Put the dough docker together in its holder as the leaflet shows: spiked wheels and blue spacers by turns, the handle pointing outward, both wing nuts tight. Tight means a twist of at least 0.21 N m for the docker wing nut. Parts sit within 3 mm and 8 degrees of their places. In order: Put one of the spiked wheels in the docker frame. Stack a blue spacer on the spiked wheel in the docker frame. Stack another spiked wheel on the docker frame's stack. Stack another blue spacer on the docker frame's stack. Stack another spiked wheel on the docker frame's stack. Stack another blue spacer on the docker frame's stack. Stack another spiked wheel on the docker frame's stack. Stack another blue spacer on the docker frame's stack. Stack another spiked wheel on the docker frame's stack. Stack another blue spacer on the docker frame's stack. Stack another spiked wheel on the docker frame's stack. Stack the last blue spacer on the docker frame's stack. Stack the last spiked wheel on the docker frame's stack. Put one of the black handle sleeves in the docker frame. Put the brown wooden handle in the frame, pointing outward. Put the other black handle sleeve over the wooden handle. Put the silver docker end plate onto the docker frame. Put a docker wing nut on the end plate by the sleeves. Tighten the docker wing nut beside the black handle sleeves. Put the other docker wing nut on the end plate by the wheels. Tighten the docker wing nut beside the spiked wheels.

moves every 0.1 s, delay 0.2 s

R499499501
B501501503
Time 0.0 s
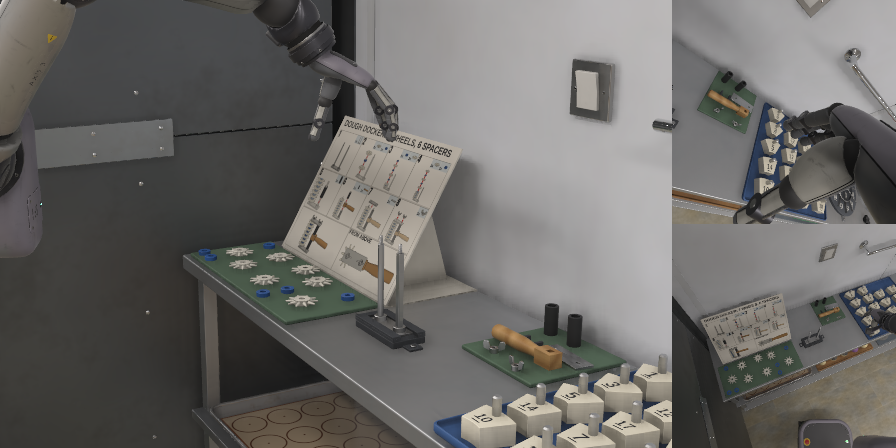C515 R512560584500600500599500511081t513490603i518589604m503590605r489590602e435505528

B504504511
B509508522
B514512534
B518516544
B521520553
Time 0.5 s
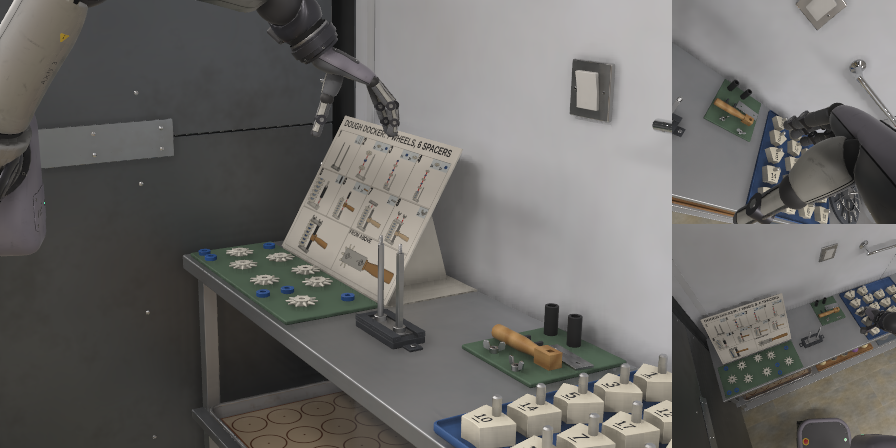C515 R513559592500600501599500515081t513490603i518589604m503590605r489590602e438505532

B524523561
B526525568
B528527574
B530529578
B531530580
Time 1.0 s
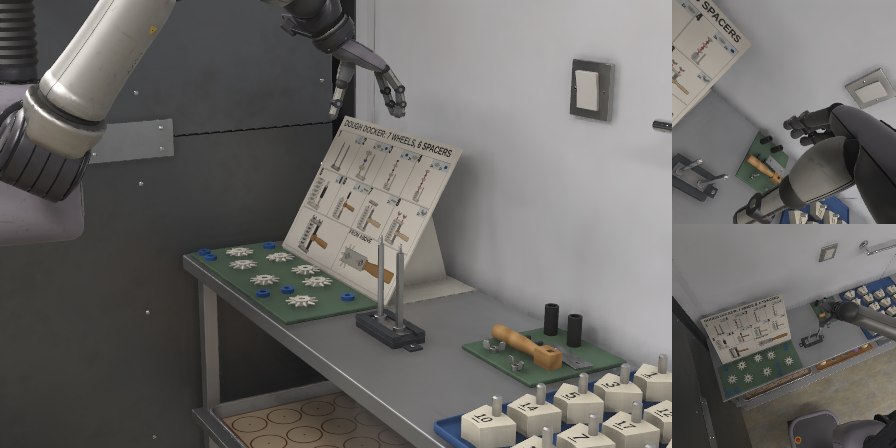C515 R517560631500600500594500534081t513490603i518589604m503590605r489590602e456505559

B531530580
B530529579
B529528576
R498499499 B527526572
B525524566
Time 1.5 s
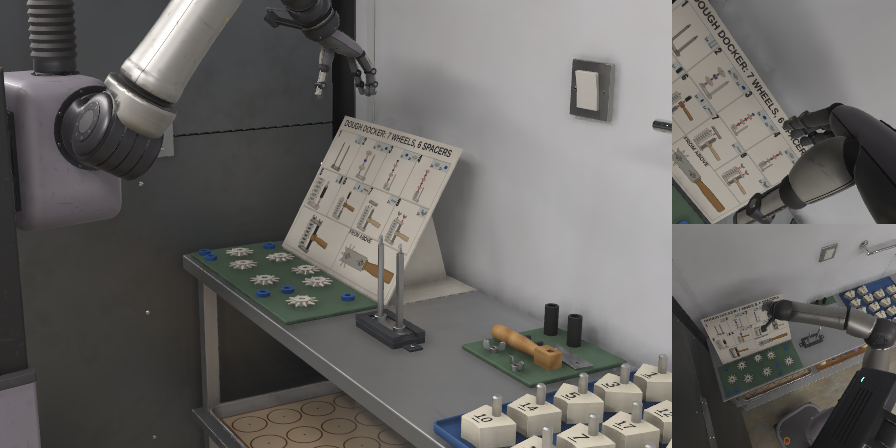C515 R507560694500600500578500562081t513490603i518589604m503590605r489590602e471505601

B522521558
B519518549
B516514539
B512510529
B507506518
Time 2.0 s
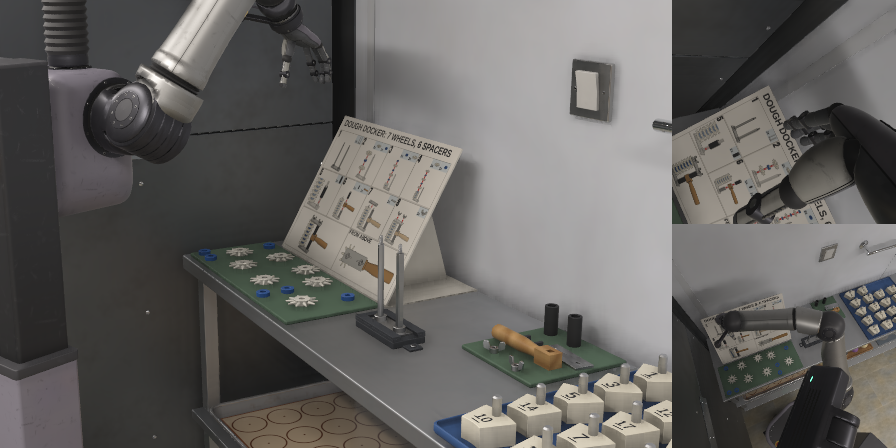C515 R490560731500600500564500577081t513490603i518589604m503590605r489590602e473505637

hold
hold
hold
hold
hold
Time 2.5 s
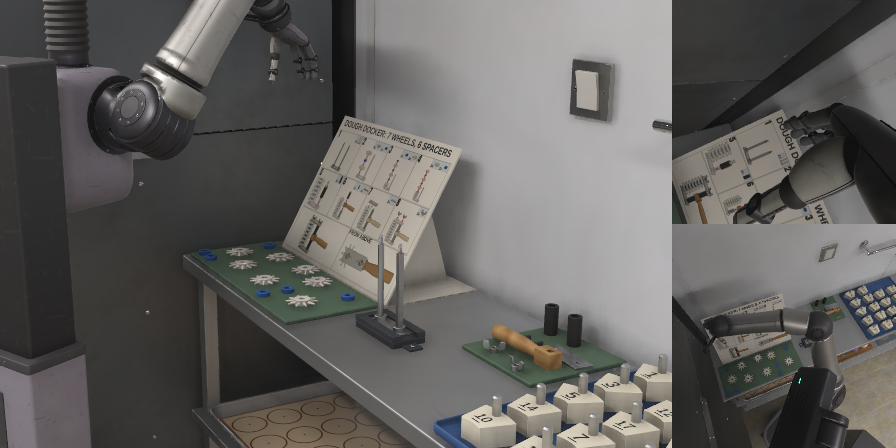C515 R483560740500600500559500580081t513490603i518589604m503590605r489590602e473505646

hold
hold
hold
Rm500499500
Ri498500500m500484499r500491501
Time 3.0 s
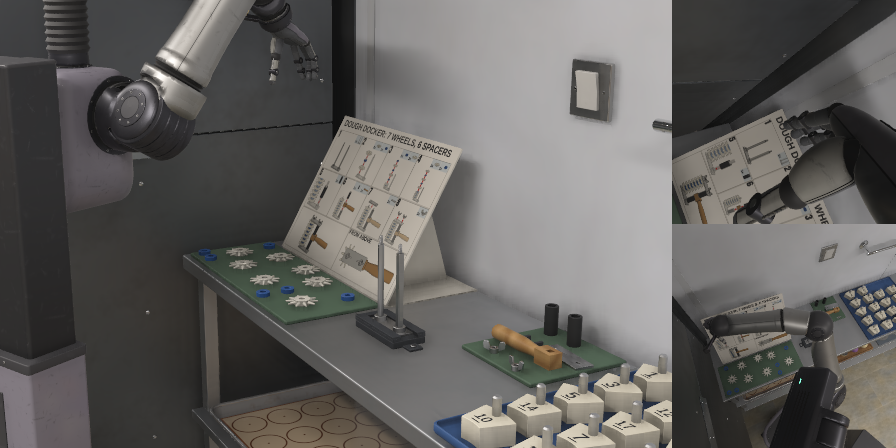C515 R483560740500600500559500580081t513490603i518589604m503590605r489590602e473505646

Ri496500500m500463488r500464495
Ri496500500m501453468r502446473
Ri497500500m502464463r502456456
Rm502483472r502479460
hold
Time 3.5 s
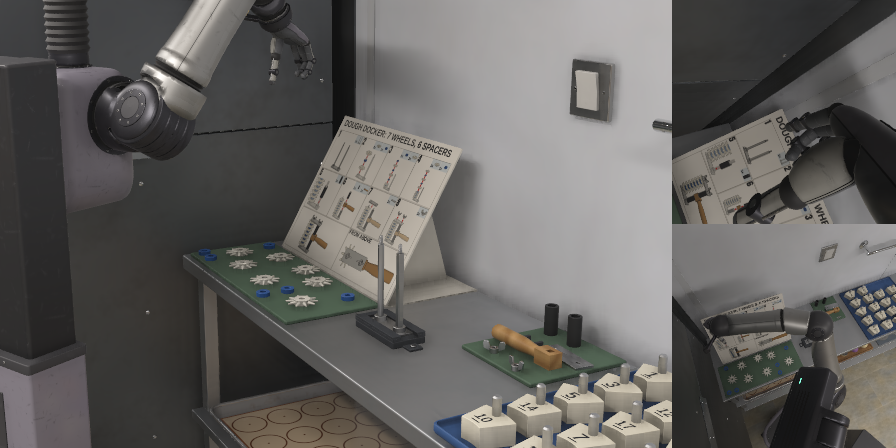C515 R483560740500600500559500580069t513490603i514589604m504553593r489554597e473505646

Rm500498494
Rt500501500m500500496r500500497
R500505495500498500500t500508501i500492501
R501514486501495501500t500511498i500489497
R504528472502490502500t500514492i500487491
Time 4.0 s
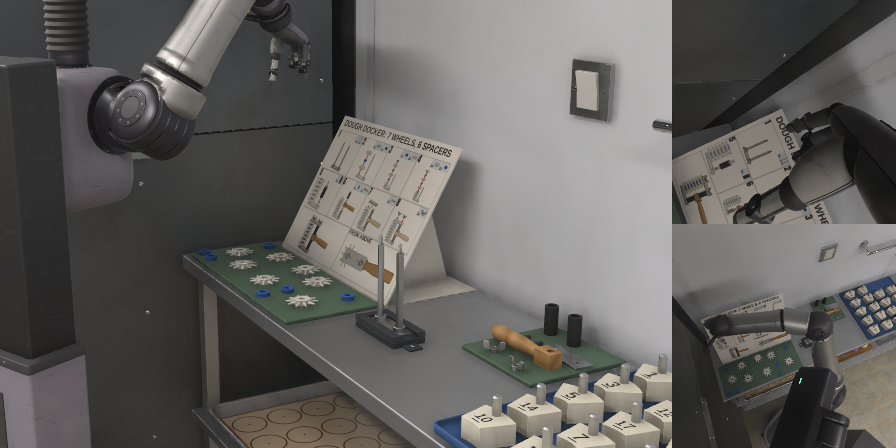C515 R483560740500600500559500580060t513490603i513588604m505536563r491533556e473505646

R506542458502485504500t500513487i500489487
R508553447502481505500t501509496i500496500e538519450
R507559442502479506500t500511498i501489498m500500498r500501498e542529445
R507562441502478506500t500501496i500498496m499500500r500501500
R506562441502478507500t499502499i500495497m500500499r500500499
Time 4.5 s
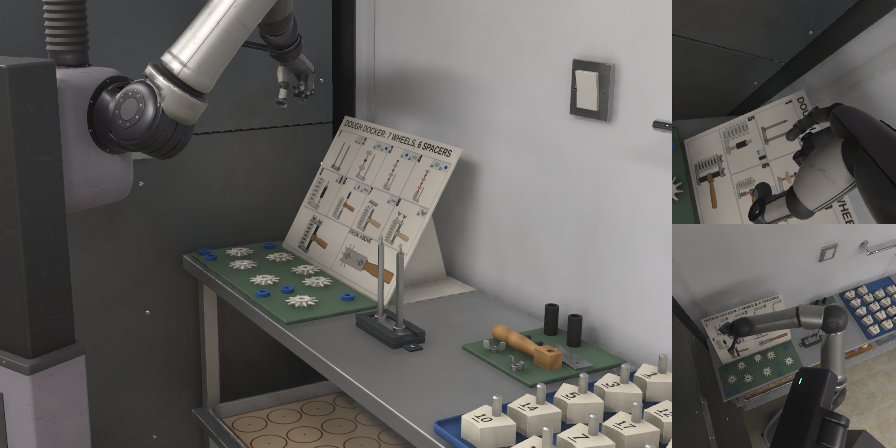C515 R486574726496600502544500590032t514509596i513572598m505537562r491533555e481507635

R506562441501478507500t500509499i501492498m500500498r500500498
R506562441501478507500t499497498i499503498m500500501r500500501
R506562441500477506500t500502497i500499498m500500501r500500501e523580438
R506562441500477506500t499493497i499508498m500500502r500500502e512590437
R505557447499479506500t500496499e502595444
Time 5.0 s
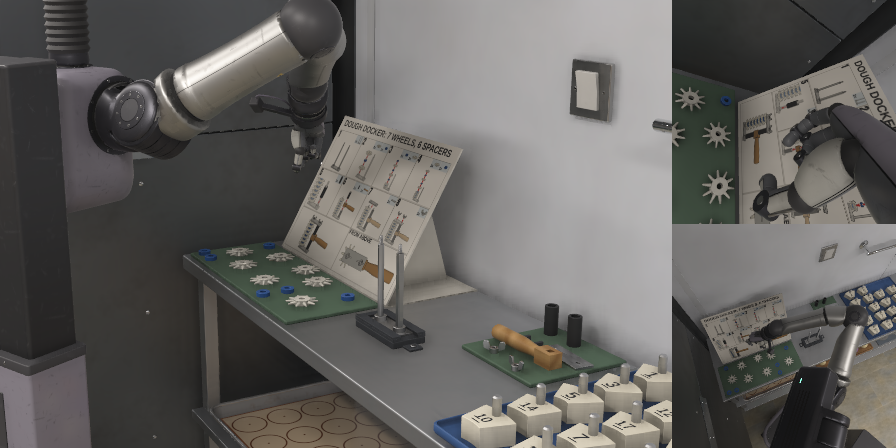C515 R490600701486599502515500599023t513515593i513564593m505536561r491534554e497527611

R503547457500483505500e490603453
R502538466499486504500e483593467
R502534470499488503500e479571475
R504537466498486504500e478550480
R506546458498483504500
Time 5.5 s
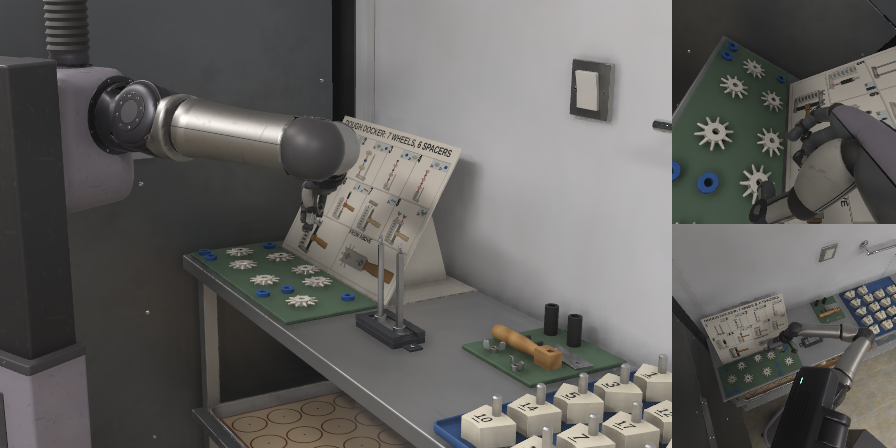C515 R492621682478598497489500599031t513510591i513570592m505537562r491534555e498566589

R506549459498484504500
R504545468499488503500
R501532481
R500518492
hold
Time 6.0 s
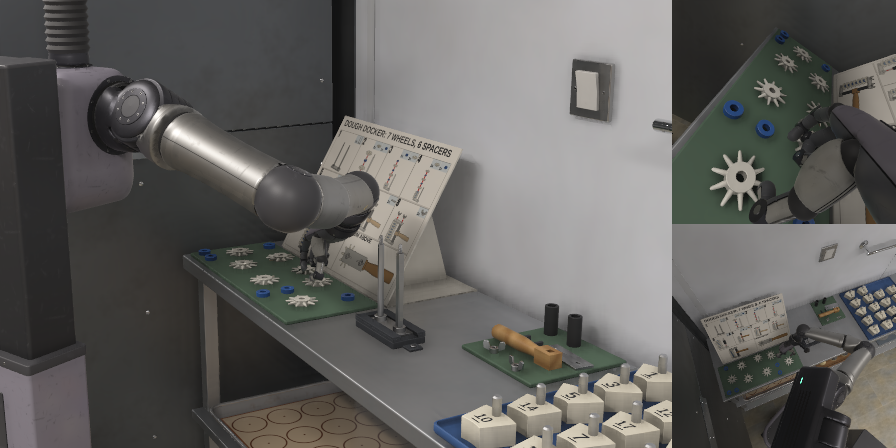C515 R494637668475596491470501596031t513510591i513570592m505537562r491534555e490582582

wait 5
R499499501
hold
hold
R499499501
hold
hold
R498506497e496505498
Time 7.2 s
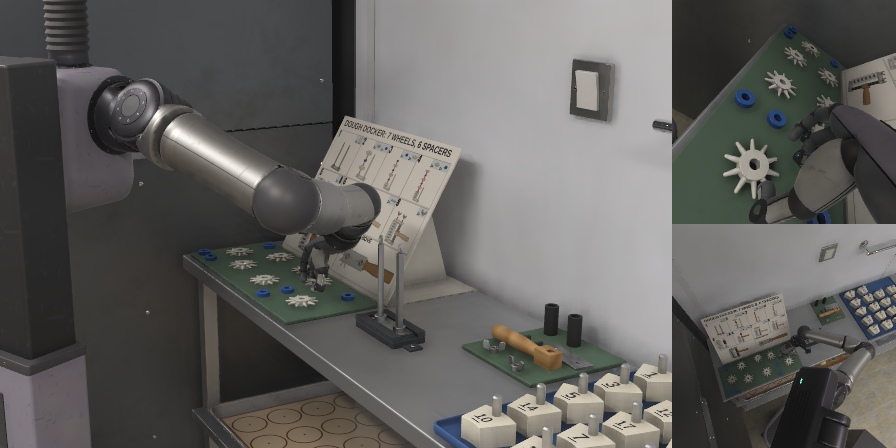C515 R494642666474596491468501595031t513510591i513570592m505537562r491534555e489582582

R497513494500501500500e493508496
R497518494e493509496
R497518496
R498512498499501500500
R499506500
hold
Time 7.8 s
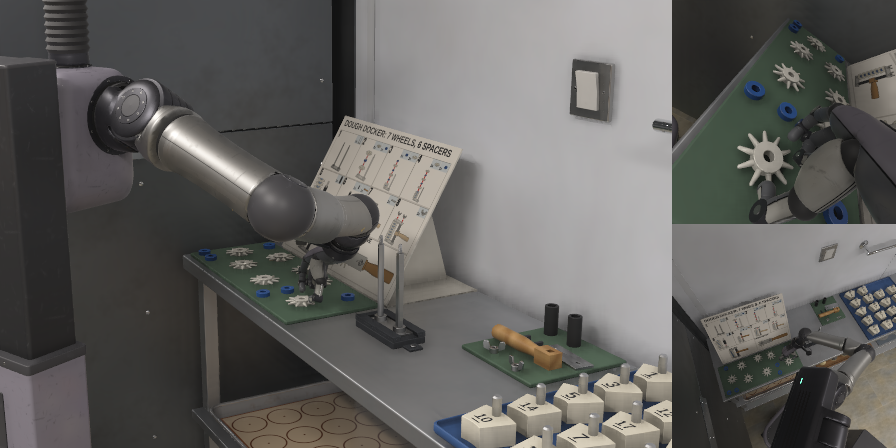C515 R493646664474596491469501595031t513510591i513570592m505537562r491534555e487585581

R500500501500500500500
hold
hold
R499500500t500504499i500495500
hold
Ri500495500
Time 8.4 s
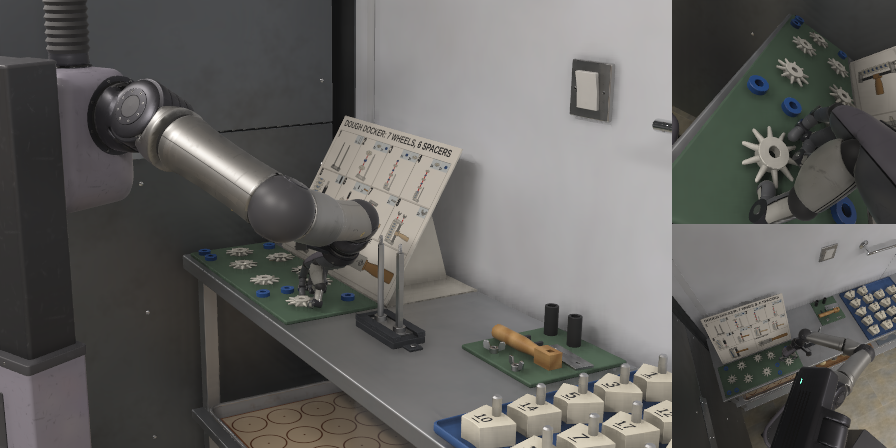C515 R493648664474596490470501595031t513510591i513570592m505537562r491534555e488585581

Rt501505500i501495500
Ri501495500
Ri501495500
Rt500499500i500499500
Rt499499499i500498499m500500499r500500499
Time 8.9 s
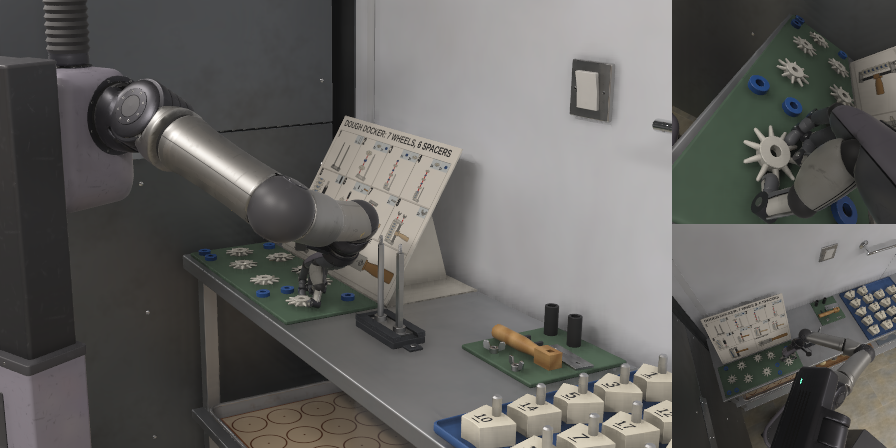C515 R493648664474596491470501595021t514516591i514562592m505537562r491534555e487585581

Rt499501499i500497498m500500497r500500497
Rt500503500i500496499
Rt501504500m500500497
Ri500497500m500500497r500500498
Rt501505499i501496499r500500498
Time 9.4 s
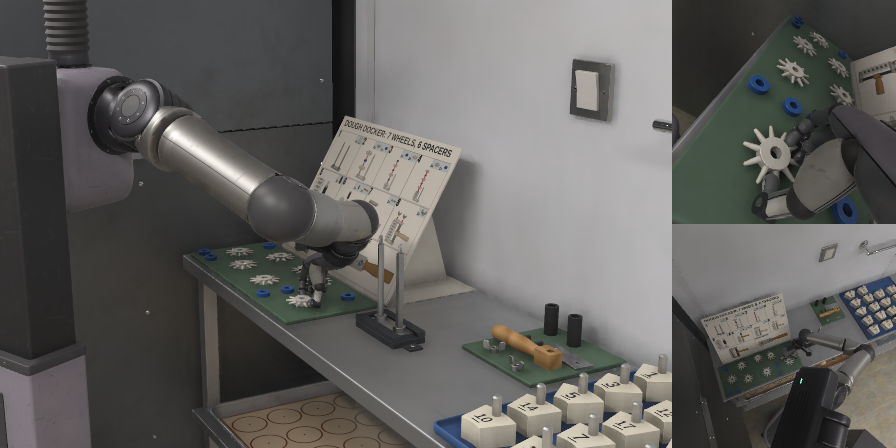C515 R493648664474596491470501595020t513516590i514560591m505537560r491534553e487585581

Rm500500497r500500498
Ri501495499r500500498
Rm500500498r500501498
R500498501
R501489500500499500500
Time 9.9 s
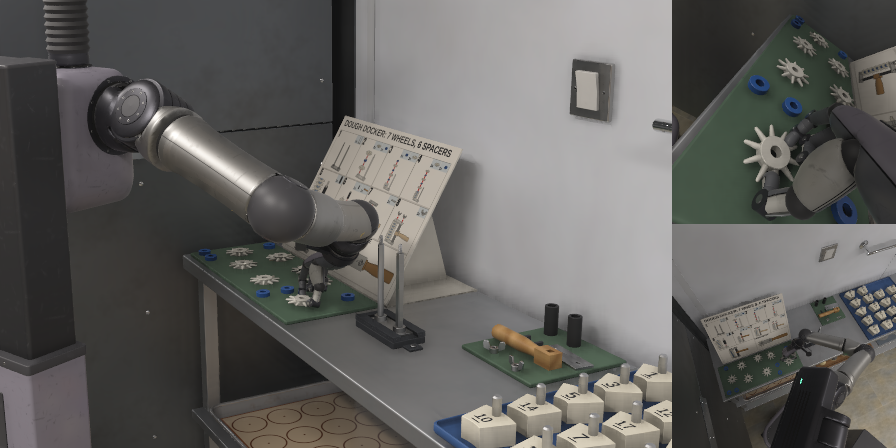C515 R493648664474596491470501595018t514517590i514559591m505537556r491534550e487585581

R505478499500497500500
R514461494500491499500e504490500
R525448490500484498500e509486504
R533439486500479498500e513481507
R537435484500477498500e518474512
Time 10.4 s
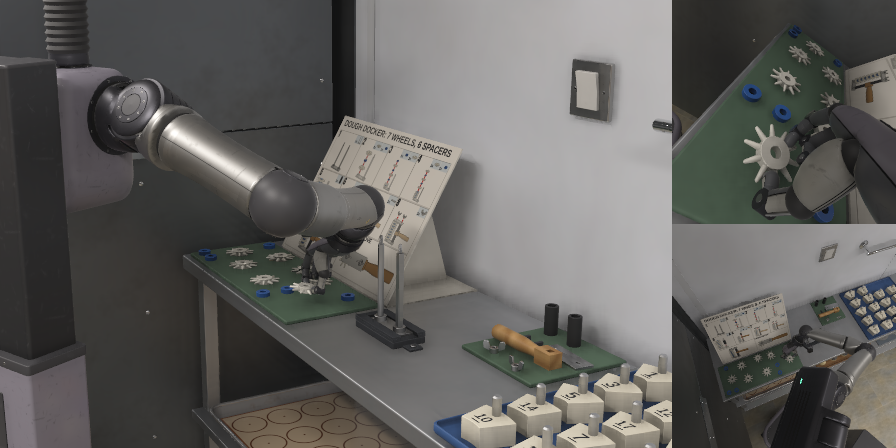C515 R495642663475596490466501594018t514518591i514559591m505537555r491535549e488583581

R539434482499475498500e521463515
R542437481499474498500e523452519
R548449478500472498500
R553464476500472498500
R549480478501475498500
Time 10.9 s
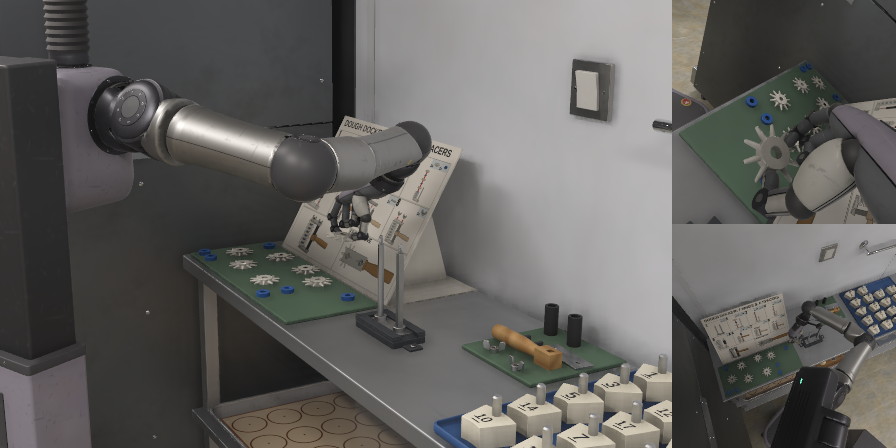C515 R512615655483597482436503577018t514518591i514559591m505537555r491535549e495572585

R540490482500481498500
R524496490500488498500
R512498495
hold
hold
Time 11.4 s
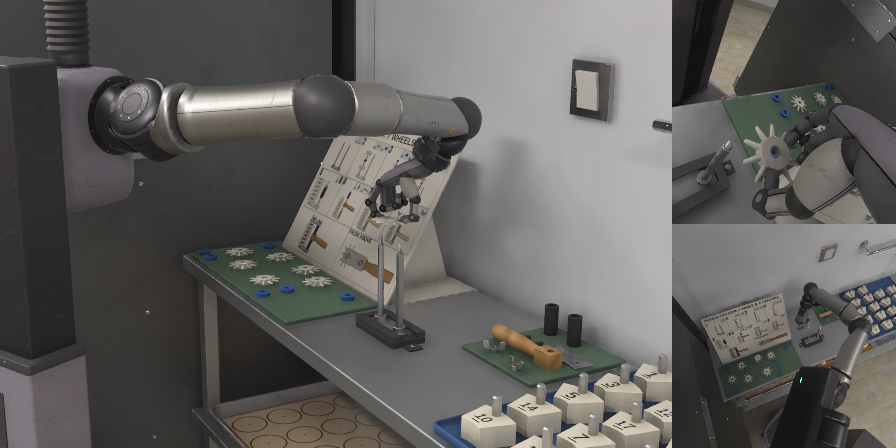C515 R529608648491597479417504555018t514518591i514559591m505537555r491535549e501553597

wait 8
R498500500
hold
hold
R499499500
hold
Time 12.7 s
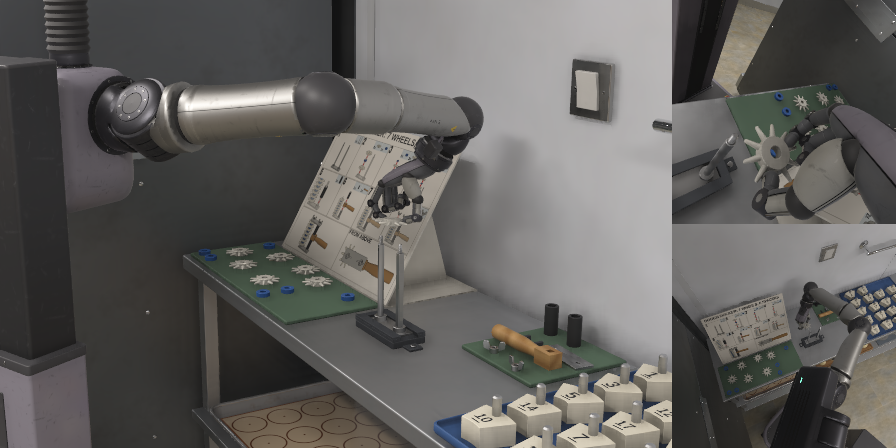C515 R530608647492597479416505554018t514518591i514559591m505537555r491535549e502552597

hold
R495499494501500499500
R490500487502500497500
R486501482503500496500
R485502481503500495500e483552470
R489505486e486538480
R493509491501500498500e491521489
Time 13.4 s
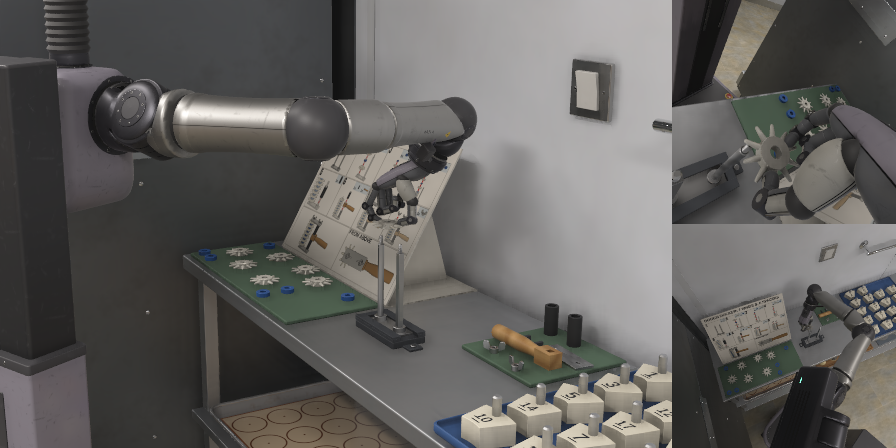C515 R527608643495598481416506554018t514518591i514559591m505537555r491535549e499559591

R497511496e496506495
R498512499
R499508500
hold
hold
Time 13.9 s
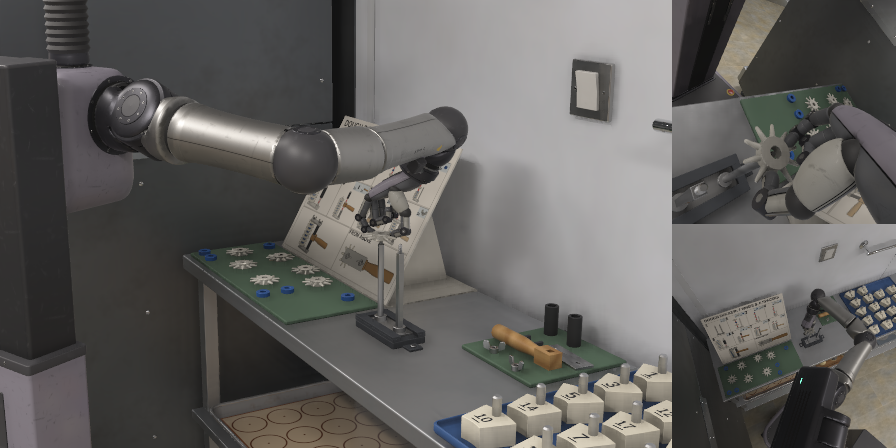C515 R525612640497598483416507554018t514518591i514559591m505537555r491535549e496569586

hold
R500502500
R500505500
R500513500
R499523500
R499539501
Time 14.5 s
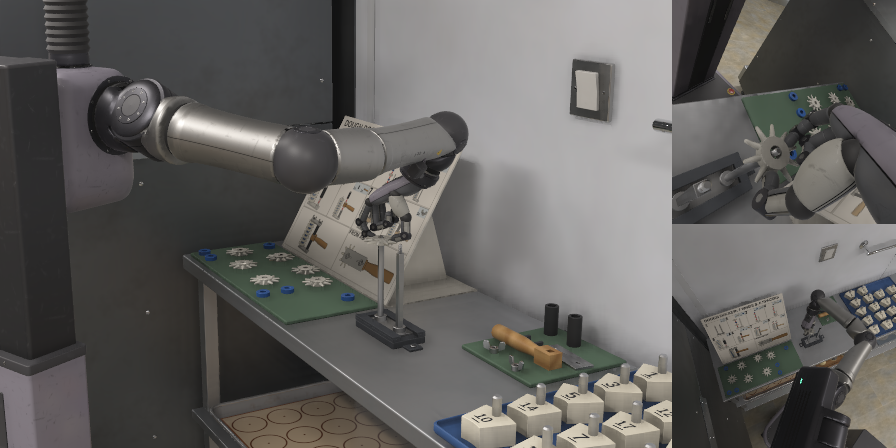C515 R525614640497598483416507554018t514518591i514559591m505537555r491535549e496569586

R499553501
R499560501
R499560500
R500547499
R500533500
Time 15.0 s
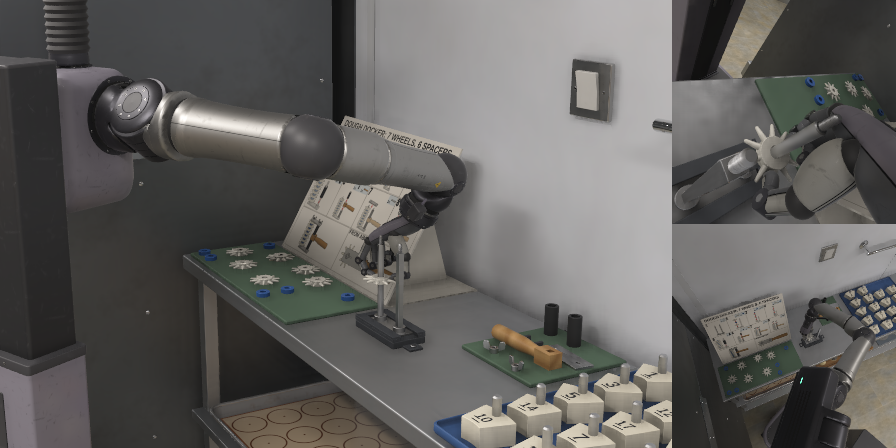C515 R525633640496598483416507554018t514518591i514559591m505537555r491535549e498565588

R500517500
Ri500497500m500501499r500501499
Rt500502499m500501500r500501500
Rm500500501r500500501
hold
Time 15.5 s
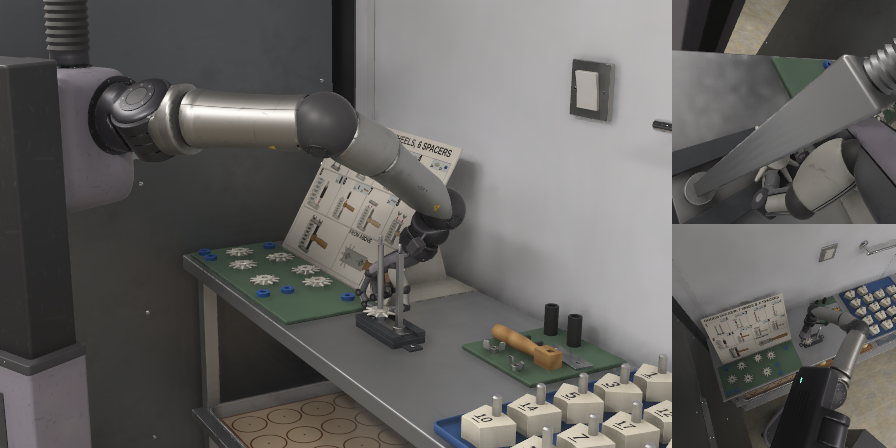C515 R525644640497598483416507554018t514518591i514559592m505537555r491536548e502559597

Rm500499502r500499502
Ri500498499m500500501r500500501
Rt499500500i500499500m500501499r500501499
R499498501t500498500i500502500
Rt500497500i500503500
R500493503t500496500i500504500
R503485507
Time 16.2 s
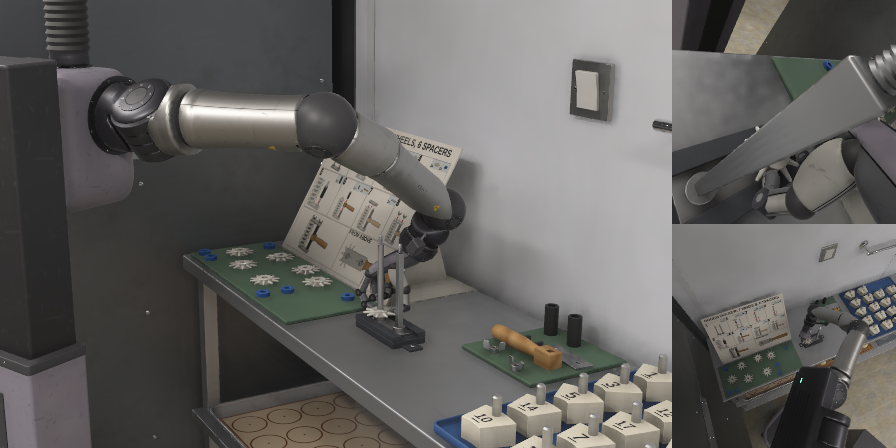C515 R525644640497598483416507554019t514518591i514560592m505538555r491536549e502559596

R499479518499500501500i500503500
R489478533498500503500m500499503r500499503
R471484545496499505500i499501499m500499505r500499504
R452493552495499506500m500499506r500499504
R438500553494499507500r500499504
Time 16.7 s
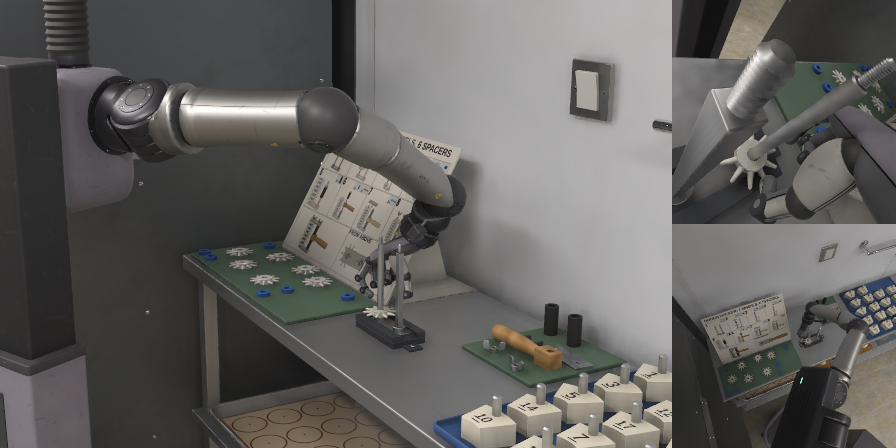C515 R525638645496598482416507554025t514514591i514565592m505538555r491536549e503556599

R431504552494499508500
R429505551494499509500m500500501r500499502
R429506551494499509500m500500501
R438509544495500508500
R453515533497500506500
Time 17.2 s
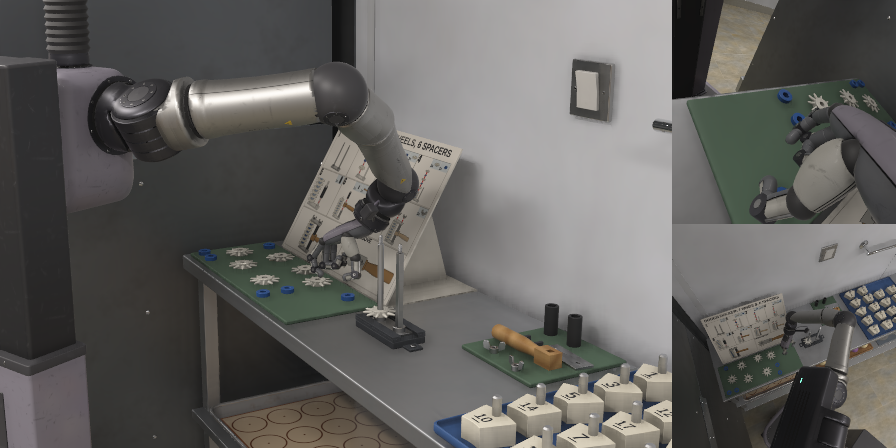C515 R502637665487596474415503552025t514513591i513565591m505536561r491534555e506550614

R471516520
R486512509500500502500
R494505504
hold
hold
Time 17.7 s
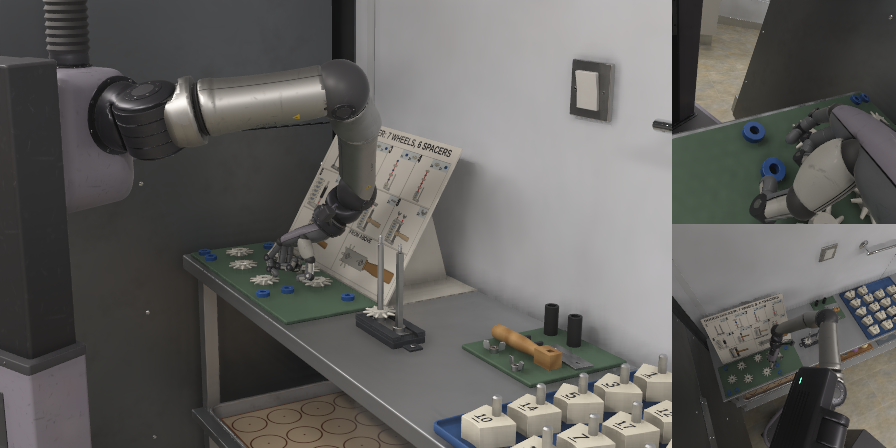C515 R484642678480593468414499552025t514513591i513565591m505536562r491534555e507551630

hold
R500505500t499502500
R501510500t499503499i500497499m500500499r500500499
R501513500t500502500i500497500m500500501r501500500
R500513500i500498500m500500499r500500499
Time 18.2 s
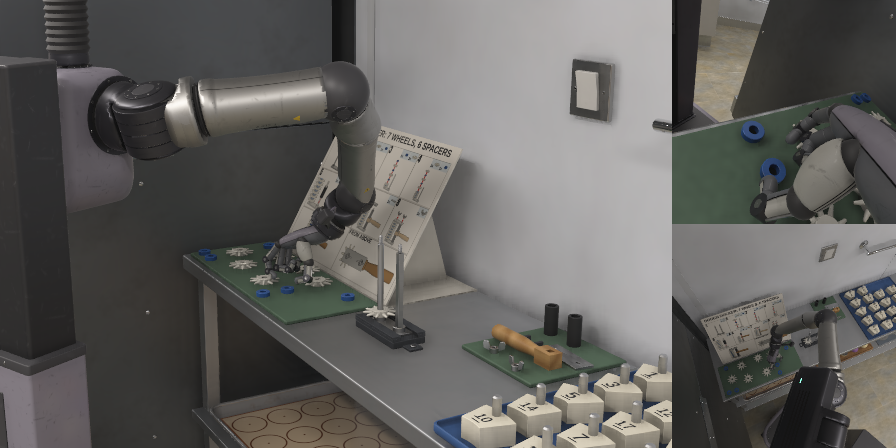C515 R483643678479593469414498552025t514514591i513565591m505536562r491534555e507552631

R499509500m500500501r500500501
Rt500501500i500498500m500500499r499500500
Ri500500501m500500501r500500501
Ri500501500
Ri500501500
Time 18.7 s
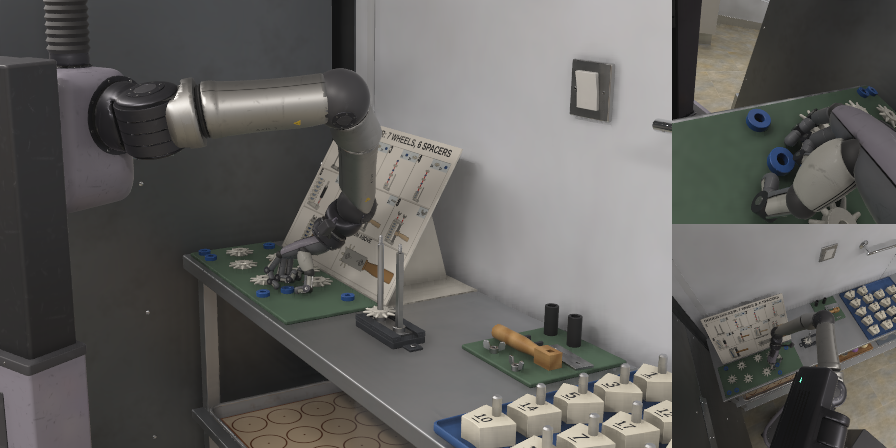C515 R484648678479593469414498552020t513516591i514562592m505536562r491534555e507555632

Rt500499500
Rt501505500i501495500
hold
Ri501495500
Ri500495500
Ri500495500
Rt500501500i500495500
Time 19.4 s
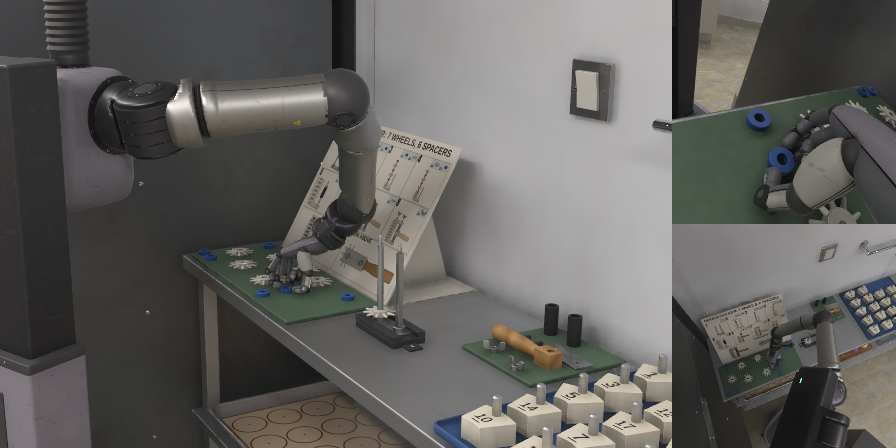C515 R484648678479593469414498552013t514521591i515558592m505536563r492534556e507555632

Rt499499499i500499499
Rt500502498i501498498m500500498r500500498
Rt500504498i501497498m500500497
Rr500500497
Rt500504499i500495499m500500497
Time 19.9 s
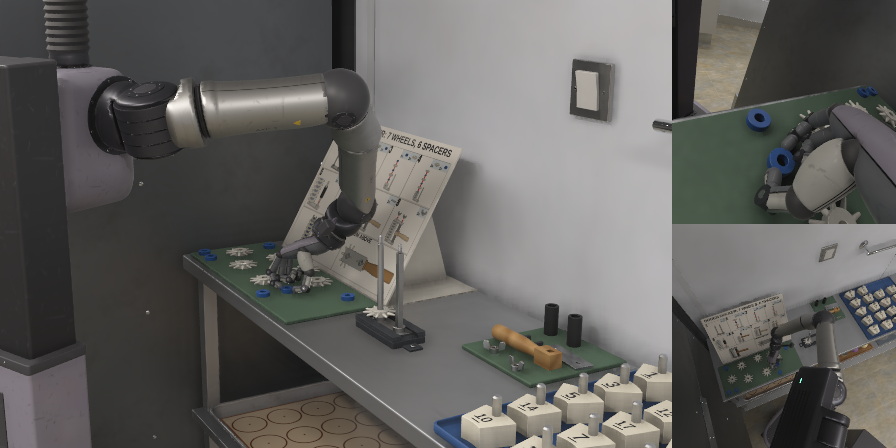C515 R484648678479593469414498552012t514521590i515555591m505536562r492534555e507555632

Rm500500497r500500498
Rt501503499r500500498
Rm500500497r500500498
hold
Rm500500497r500500498
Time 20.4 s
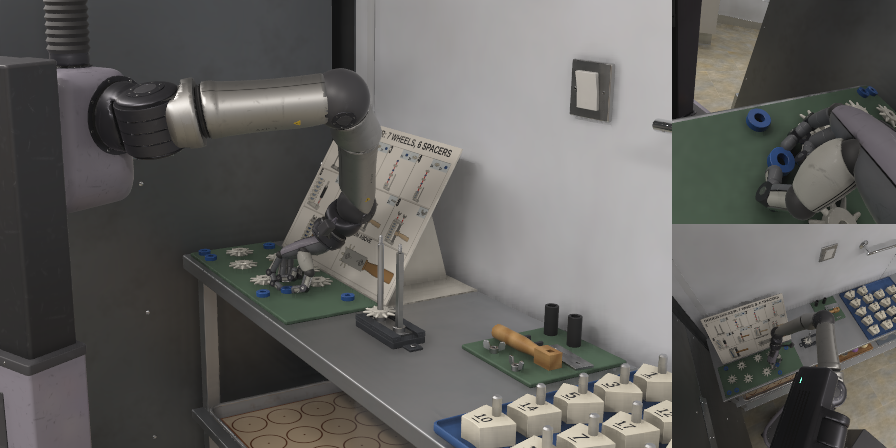C515 R484648678479593469414498552010t514523590i514555592m505537557r492534552e507555632

R500498500
R501490498
R505478494t499503499m500501498r500501498e500490483
R515464483
R526454472500501500500
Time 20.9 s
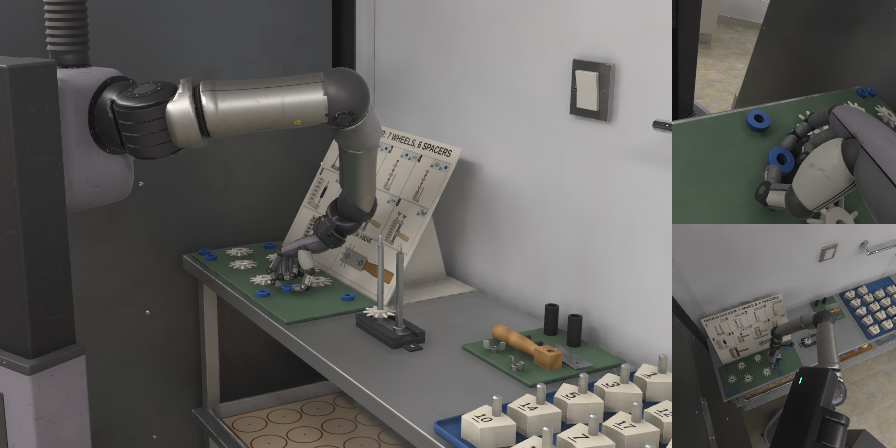C515 R484646678480593469414498552010t515523590i514555592m505537554r492534549e507554632

R534448463
R537445460500501500500i501494498r500501499
R538444458500501500500
R539444458
R541447456499501500500e486514452
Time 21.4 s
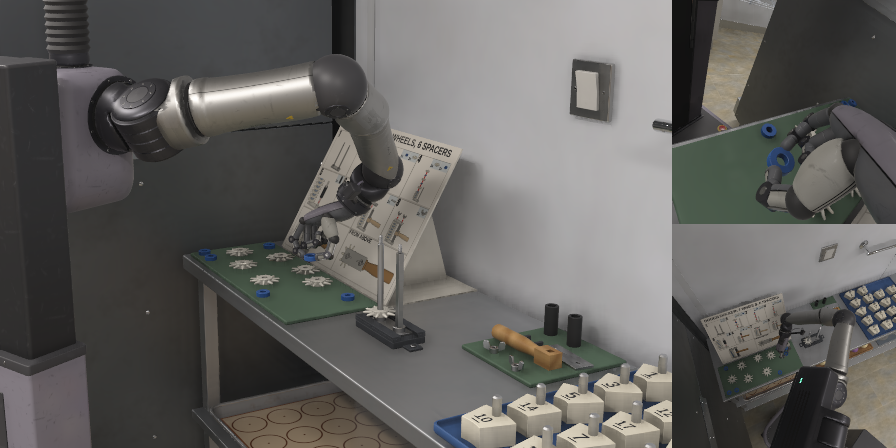C515 R496627666479593470415498553011t514523591i514555592m505538553r492535547e506548614

R543452454499501500500e487520460
R546466451
R546480451
R537493459
R527501470499500500500
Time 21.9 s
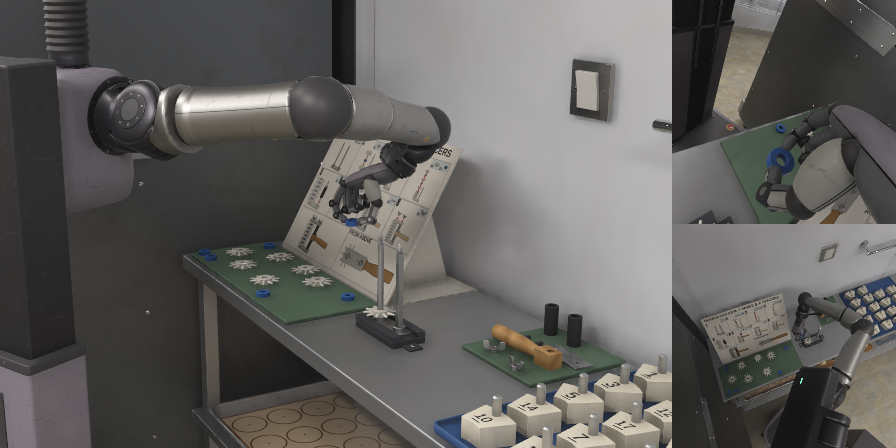C515 R514608648479594471416498554011t514523591i515554592m505538553r492536547e500553594

R515506482
R507510491
R502513497499500500500
R500514500
R499511501
